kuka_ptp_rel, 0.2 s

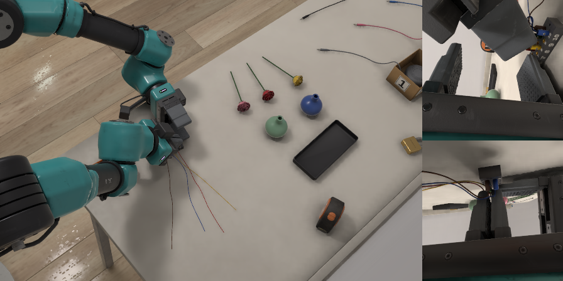R joints -7 60 96 -150 22 134, 780 -7 819, 69 15 -71, -22 97 -1, 3. L joints 2 76 48 75 70 -37, 807 14 836, 18 -98 -5, 4 6 -100, 70. Camera 537 -540 1860, 27 42 -86, 92 -37 11

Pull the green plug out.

R: PTP_REL {A1 -0.21, A2 -0.35, A3 0.13, A4 0.65, A5 -0.15, A6 -0.49}
R: GRIP(0.1)
L: GRIP(73.0)
